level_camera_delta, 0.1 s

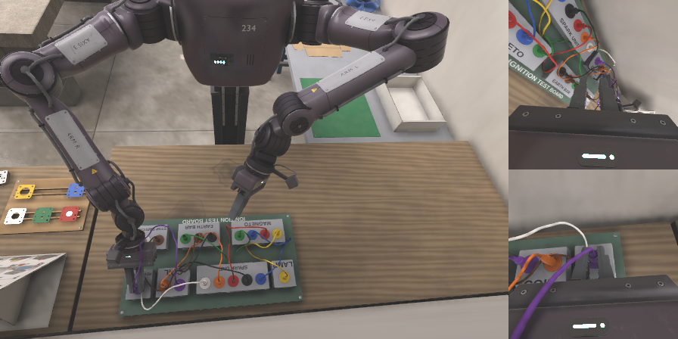R -248 795 74, 6 68 -73, -100 0 -8, 11. L 8 629 232, -37 72 -59, -43 -69 -58, 18. Base. Camera 1722, 8 87 49, 100 -9 0

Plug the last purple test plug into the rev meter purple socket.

R500500500500500500489 L522500513484520473500 B500500500
